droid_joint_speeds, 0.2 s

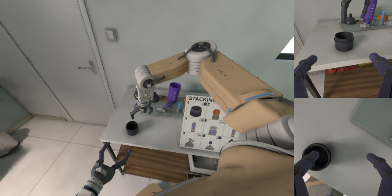R joints 106 27 -116 103 -68 -7 -95, 455 -239 106, 27 -6 -96, -19 -98 1, 95, tips 0 -56 146, 0 55 147. L joints -14 -3 -22 109 -28 -24 85, 357 -46 70, 63 -74 -24, -76 -65 0, 104, tips 0 61 146, 0 -60 147. Torso joints 515. Base. Head -33 39. Camera 92 -47 576, 65 -42 -63, -54 -84 0

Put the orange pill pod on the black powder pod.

[0.18, 0.57, -0.07, 0.11, -0.12, 0.11, -0.22, 0.24, 0.000, 0.000, 0.000, 0.000, 0.000, 0.000, 0.00, 0.00, 0.00, 0.00, 0.00, 0.00, 0.00, 0.17, 0.000, 0.000, 0.000, 0.000, 0.000, 0.000, 0.000, 0.000, 0.000, 0.00, 0.00, 0.00]
